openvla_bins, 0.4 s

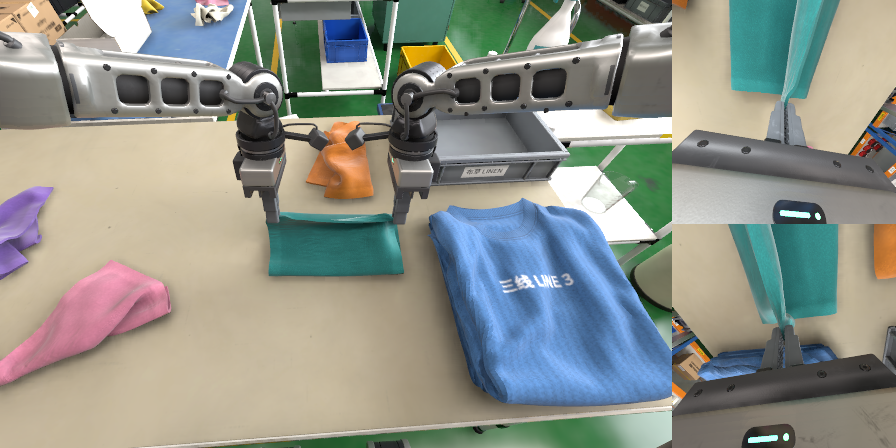R 111 -16 540, 0 76 64, 1 -64 76, 5. L -111 -17 543, -1 77 64, -2 64 -77, 3. Base. Head -3 53. Camera 517, 0 -61 -79

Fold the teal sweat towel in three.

129 124 163 108 128 128 16 128 124 163 107 127 129 2 128 128 128 128 128
